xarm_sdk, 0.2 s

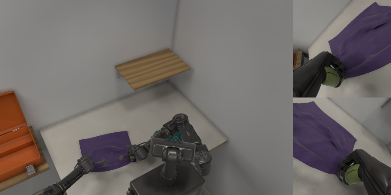R 402 -53 15, -1 1 -100, 97 -23 -1, 0, tips 16 43 122, 21 57 125, 4 58 124, -13 55 121, -28 56 109. L 469 195 15, -1 0 -100, -97 26 1, 0, tips 17 -44 121, 21 -59 125, 4 -57 124, -13 -55 122, -27 -57 109. Base. Camera -386 419 1429, 59 -41 -70, -54 -84 5
right.set_servo_cartesian([401.5, -52.6, 14.9, -179.4, -0.3, 76.9])
right.set_gripper_position(0)
right.move_thumb(16.4, 42.6, 121.6)
right.move_index(20.9, 57.1, 124.5)
right.move_middle(4.0, 57.9, 124.0)
right.move_ring(-12.5, 54.7, 121.4)
right.move_little(-27.9, 56.5, 109.0)
left.set_servo_cartesian([468.7, 195.0, 14.9, 179.6, 0.0, -105.0])
left.set_gripper_position(0)
left.move_thumb(16.9, -43.7, 121.1)
left.move_index(21.3, -58.6, 124.5)
left.move_middle(3.8, -57.2, 124.3)
left.move_ring(-12.6, -54.9, 121.7)
left.move_little(-27.2, -56.6, 109.3)
base.move(0.0, 0.0, 0.0)

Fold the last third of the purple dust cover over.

right.set_servo_cartesian([403.4, -53.2, 26.8, -175.8, -0.1, 76.9])
right.move_thumb(17.4, 54.6, 117.6)
right.move_index(20.5, 49.7, 122.0)
right.move_middle(4.0, 53.9, 123.0)
right.move_ring(-12.5, 53.7, 121.4)
right.move_little(-27.8, 56.2, 109.0)
left.set_servo_cartesian([471.0, 194.5, 29.5, 177.0, 0.1, -104.5])
left.move_thumb(16.7, -52.7, 117.5)
left.move_index(20.7, -50.2, 121.4)
left.move_middle(3.8, -54.2, 123.3)
left.move_ring(-12.6, -53.9, 121.7)
left.move_little(-27.0, -56.6, 109.3)
base.move(0.0, 0.2, 0.0)
